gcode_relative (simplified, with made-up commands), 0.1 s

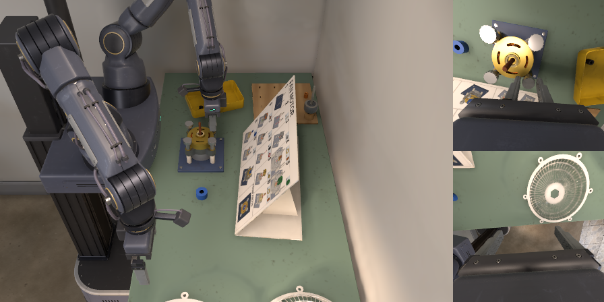R 231 -542 256, 0 0 -100, 0 -100 0, 110. L 353 18 115, 0 0 -100, -7 100 0, 33. Base. Camera 402 -1026 1086, 0 69 -73, 100 0 0

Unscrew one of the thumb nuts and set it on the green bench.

T2 G91 G1 X0.2 Y0.5 Z-0.2 A0.0 B-0.1 C-12.9 S33.3
